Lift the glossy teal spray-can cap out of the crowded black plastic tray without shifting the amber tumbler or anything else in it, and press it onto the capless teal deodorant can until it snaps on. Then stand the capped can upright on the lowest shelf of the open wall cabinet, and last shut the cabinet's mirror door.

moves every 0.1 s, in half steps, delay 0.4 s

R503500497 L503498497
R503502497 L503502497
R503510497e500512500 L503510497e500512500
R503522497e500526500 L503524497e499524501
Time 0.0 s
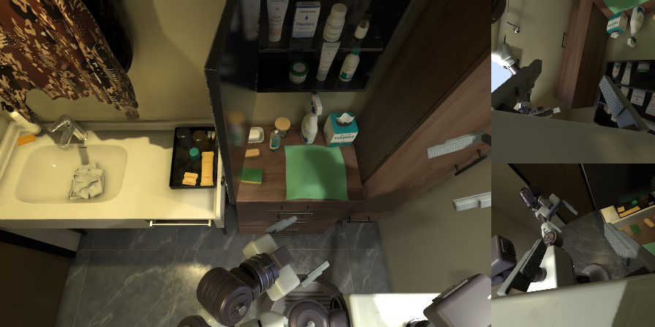C564 R583614300414550491504524597104e683628292 L532659282574550545449498586104e444672216

R503536497e500538500 L501536496e500538503
R503546497e501546501 L501544499e501544499
R503556497e504554504 L501554499e501552493
R503554497e504554504 L503556497e501552496
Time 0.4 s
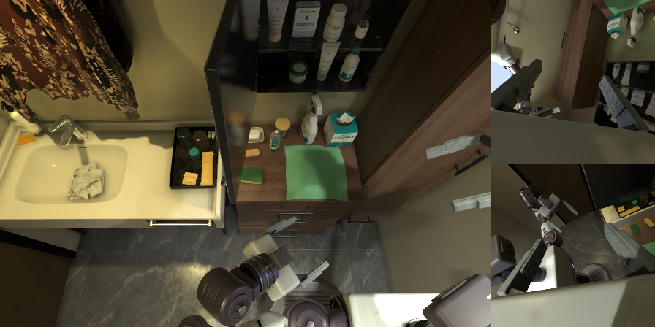C564 R583616300414550491504525597104e683629292 L532661282574550545449498586104e444673216

R503542497e500544503 L501544496e500544500
R501540496e499542501 L501540496e499540501
R501538496e499540499 L503538497e500540503
R501542496e499542499 L503542497e500542503
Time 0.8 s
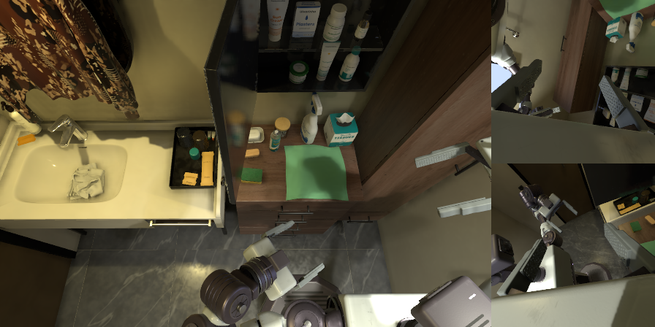C564 R583625300414550491505525597104e684638292 L532669282574550545449498586104e444682215

R503542497e500544500 L503542497e500544503
R503544497e501546501 L503544497e499544501
R503540497e500542500 L503540497e500540503
R503540497e500542500 L503540497e500540503
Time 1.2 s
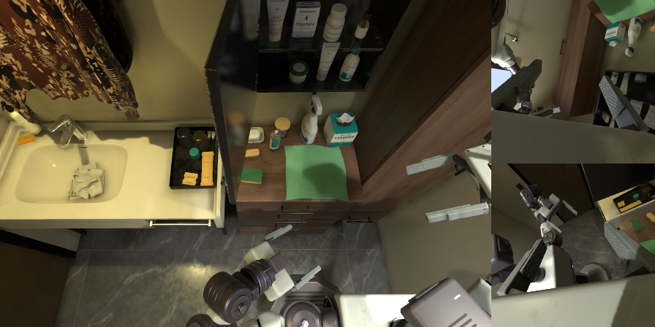C564 R583634300414550491505525597104e684647292 L532679282574550545449498586104e444691215

R503540497e500542500 L501540496e500542503
R503542497e500544500 L500542497e500542500
R503544497e500544500 L501542499e500542500
R503542497e500544500 L501542499e500542503
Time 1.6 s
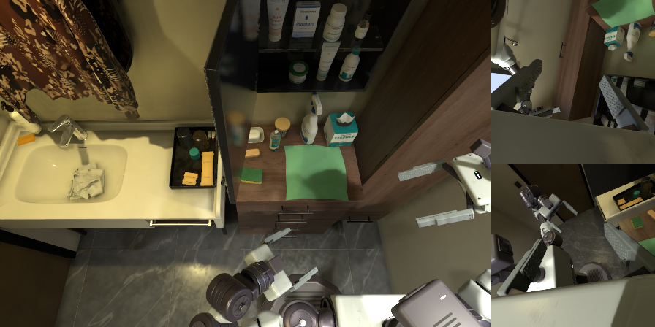C564 R583644300414550491504525597104e684656292 L532688282574550545449498586104e444700215

R503540497e499542501 L503540497e500542503
R501534496e496536499 L503534497e499538504
R501524496e494528495 L503524497e497530509
R503512497 L501512496
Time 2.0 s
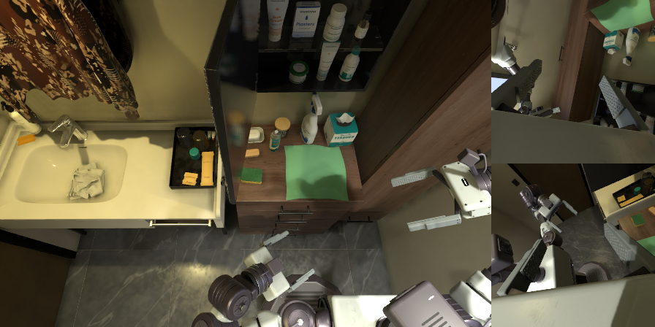C564 R583653300414550491504525597104e684665292 L532697282574550545449498586104e444708215

R503502497
hold
hold
hold
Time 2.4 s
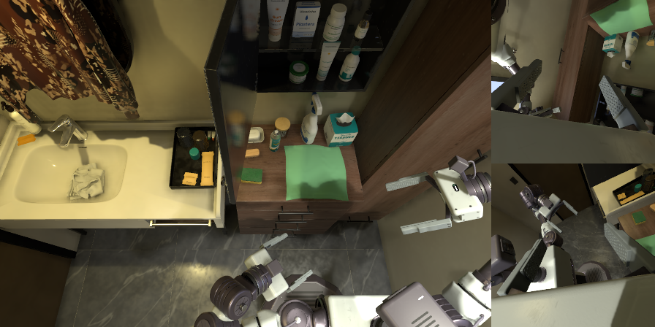C564 R583659300414550491504525597104e683672292 L532704282574550545449498586104e444716216

L492504506491494497500
L482508513481488493500
L475512518473482491500
L474514519470480491500
L471516519470480491500
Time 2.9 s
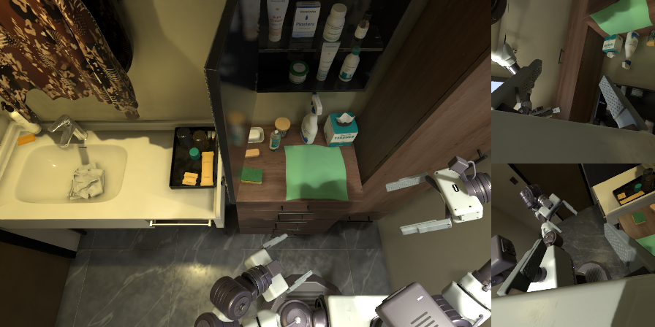C564 R583659300414550491504525597104e683673292 L532704281574550545449498586104e444717216

L469518521469480490500
L471520519469478490500
L472520518470476491500
L472522518470476491500
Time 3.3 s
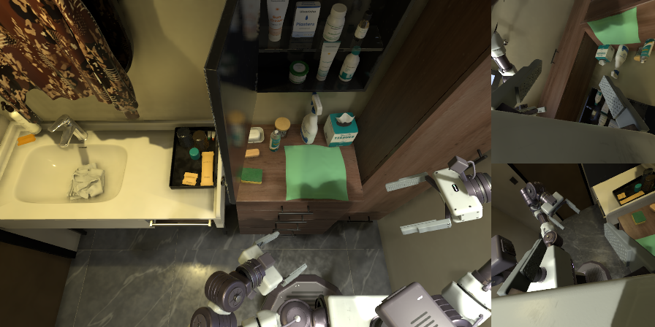C564 R583659300414550491504525597104e683673292 L527706285572553544440515579104e445715214

L472524518470478491500
L474526516470478491500
L474528516471476492500
L474528514471476492500
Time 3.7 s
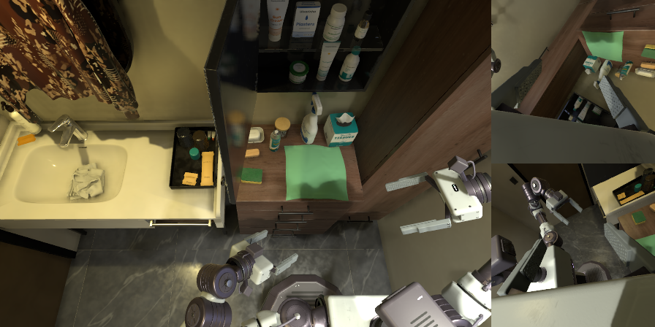C564 R583659300414550491504525597104e683673292 L521710290570557543432536563104e446712213

L475530512471476492500
L475530512470476494500
L476532513470476494500
L476532513471476492500
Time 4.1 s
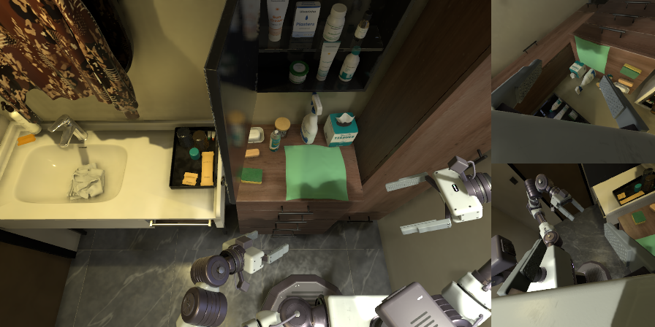C564 R583659300414550491504525597104e683673292 L515716294567562541426552542104e446709213

L476532511471474492500
L476532511471474492500
L476534511470474494500
L478534512471476492500
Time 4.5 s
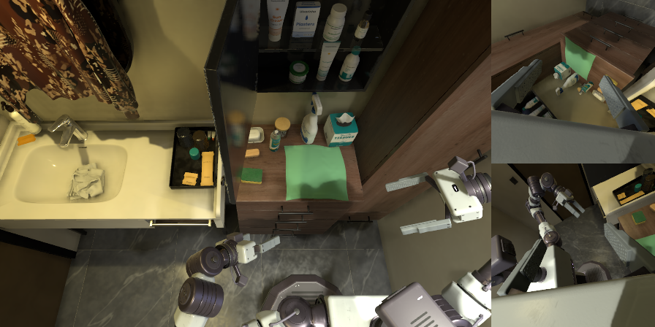C564 R583659300414550491504525597104e683673292 L510721296564566539424562521104e447706214

L478534512471474492500
L478534512471474492500
L479534511473474494500
L479534513473474494500
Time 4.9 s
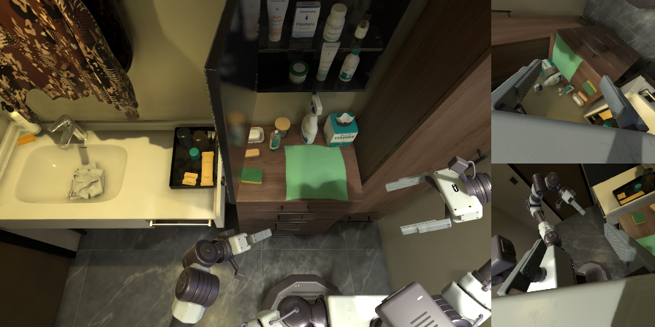C564 R583659300414550491504525597104e683673292 L504729299562570535428568490104e447704215

L479534513473474494500
L479534513471474492500
L479536516471472492500
L479536519474472492500
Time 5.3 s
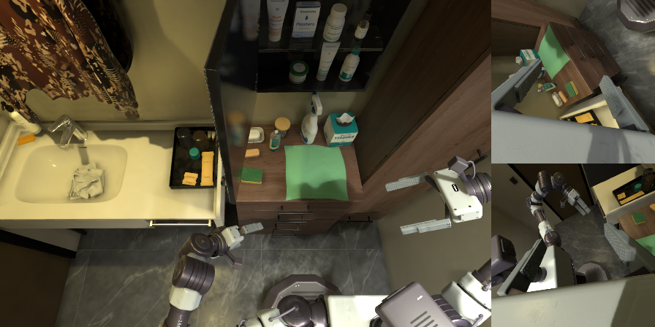C564 R583659300414550491505525597104e683673292 L500735302560573532435568467104e446703219

L481534520476472494500
L479534522477470492500
L480534525477470492500
L480534527479470494500
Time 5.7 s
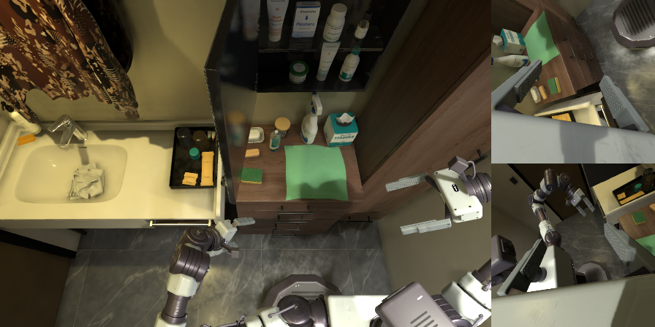C564 R583659300414550491505525597104e683673291 L494744306558576528449561440104e445703224

L480534530479468494500
L478534535480466492500
L478532537483466492460
L477532539484466493460
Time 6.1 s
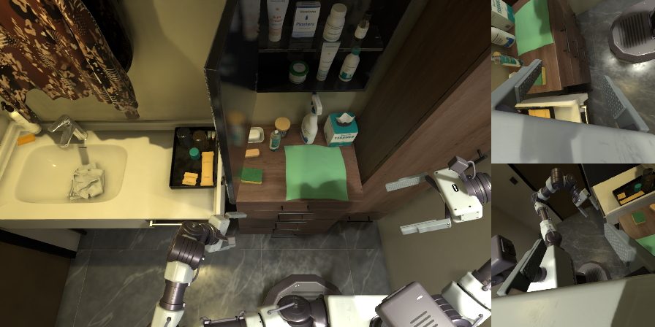C564 R583659300414550491505525597104e683673291 L490751311558577526467552421104e443705230

L476532543486466492460
L476532546486464492463
L475532547488464492500
L473530552490462493500
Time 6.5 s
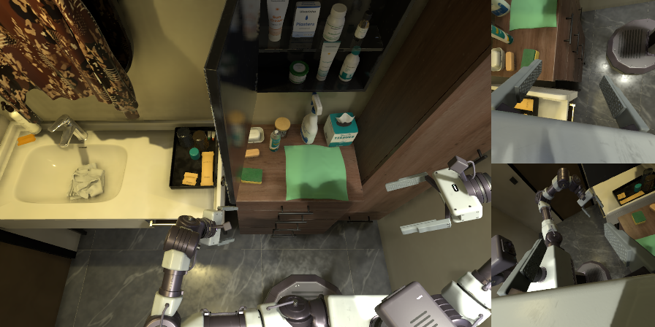C564 R583659300414550491505525597104e683673291 L485758318556578528489540409103e442709236

L471528555493462493500
L469526556493462493500
L468526558496462493500
L468524560497462492500
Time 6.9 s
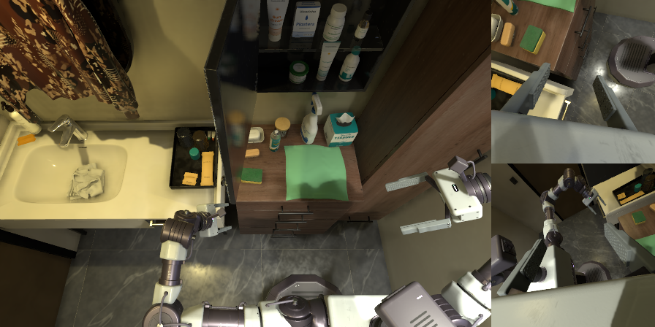C564 R583659300414550491505525597104e684673291 L479765328554578533515530406071e441716242

L466522562498462493500
L465518563498462493500
L465518566500462494500
L464518568501460493500
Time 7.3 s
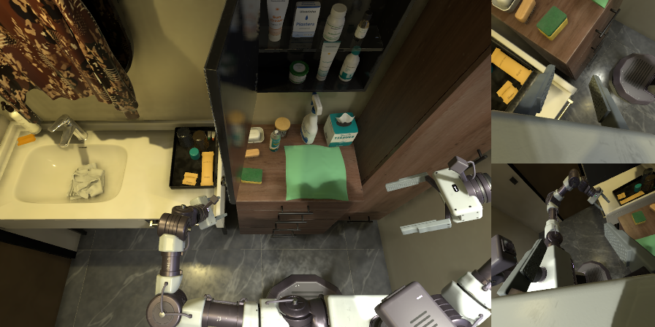C564 R583659300414550491505525597104e684673291 L473771340548577543541524412060e441724249

L462516569503460491500
L462514569504460493500
L464512570505462494500
L465512569505462494500
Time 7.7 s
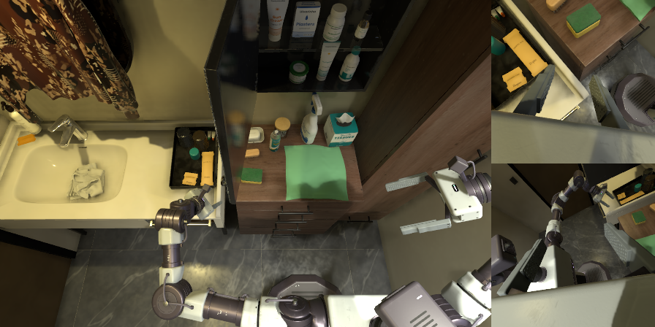C564 R583659300414550491505525597104e684673291 L465776353540575553564519425060e442732256

L465510569504462493500
L464510568507460493500
L464510568507460493500
L467510565507462493500
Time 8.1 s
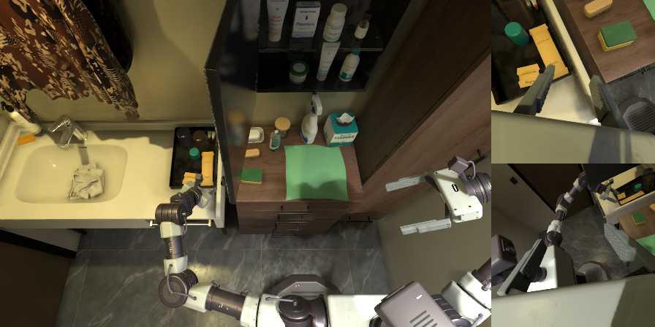C564 R583659300414550491505525597104e684673291 L457780367528572563583515446060e445739263

L468506563507462493500
L471506560507462493500
L472506556507462493500
L473506552507462493500
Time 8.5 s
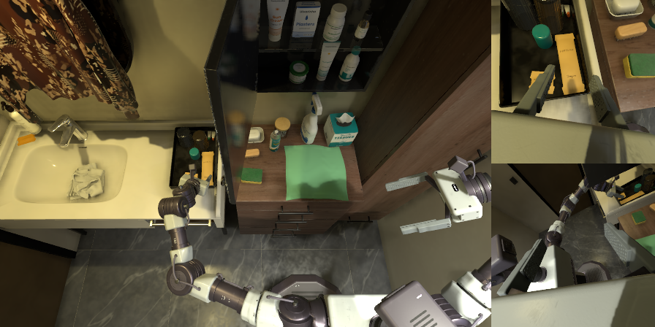C564 R583659300414550491505525597104e684673291 L450784382514569571595511471060e449744272

L476504546507464493500
L481500537507470496500
L485498527506478497500
L493496513504488498500
